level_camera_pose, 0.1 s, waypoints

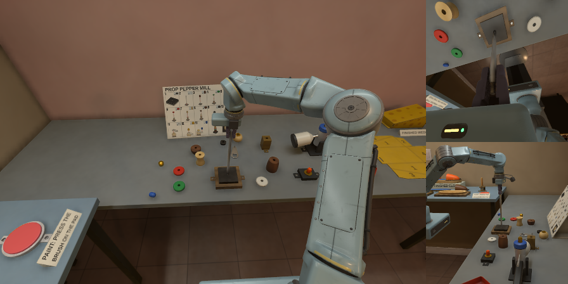R 74 471 581, 1 100 0, 100 -1 -5, 11. Camera 738, 0 66 75, 100 0 0
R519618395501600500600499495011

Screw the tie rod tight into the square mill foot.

R518617394501600500575499433000
